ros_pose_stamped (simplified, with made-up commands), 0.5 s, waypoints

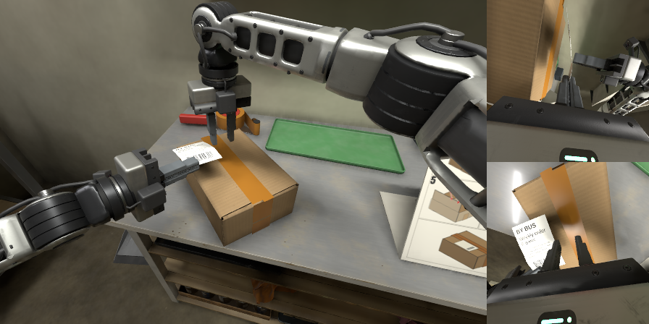R 524 32 1000, -2 2 -100, 35 -94 -3, 28. L 441 88 992, 67 -73 -15, 10 -11 99, 0. Base. Head -2 41. Camera 125 -2 1273, 75 -2 -66, -3 -100 0
right_pose: {position: {x: 0.5245, y: 0.0323, z: 0.9995}, orientation: {x: -0.984, y: -0.180, z: 0.008, w: 0.012}}
right_gripper: {position: 0.0280}
left_pose: {position: {x: 0.4411, y: 0.0884, z: 0.9916}, orientation: {x: 0.706, y: 0.275, z: 0.239, w: 0.608}}
left_gripper: {position: 0.0000}
base: {forward: 0.0000, left: 0.0000, turn_left: 0.000}
head: {pan: -0.029, tilt: 0.717}

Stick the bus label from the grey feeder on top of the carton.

right_pose: {position: {x: 0.5395, y: 0.0659, z: 0.9875}, orientation: {x: -0.970, y: -0.245, z: 0.000, w: 0.001}}
left_pose: {position: {x: 0.4480, y: 0.0482, z: 0.9836}, orientation: {x: 0.714, y: 0.280, z: 0.242, w: 0.595}}
base: {forward: -0.0003, left: 0.0001, turn_left: 0.000}
